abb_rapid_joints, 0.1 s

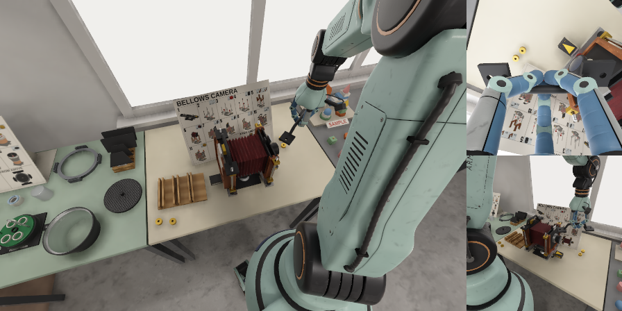R joints 36 13 112 4 50 -121, 351 -252 283, 1 -1 -100, 13 99 -1, 3, tips 0 -10 146, 7 4 146, -9 5 147. Torso joints 310. Base. Camera 33 178 771, 50 -26 -83, -46 -89 0
MoveAbsJ [35.9,13.2,112.1,3.7,49.9,-120.8], vmax, fine, tool0;
g_MoveTo 3.4;
Set_thumb [0.0,-9.9,146.3];
Set_index [7.5,4.2,146.1];
Set_middle [-9.2,5.3,146.8];
Set_torso [310.2];
Set_base [0.0,0.0,0.0];

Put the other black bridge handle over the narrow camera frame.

MoveAbsJ [32.5,9.9,113.5,3.9,52.2,-132.1], vmax, fine, tool0;
g_MoveTo 2.1;
Set_thumb [0.0,-9.5,146.2];
Set_index [7.0,3.8,146.0];
Set_middle [-7.5,4.4,145.5];
Set_base [0.2,-0.1,0.0];
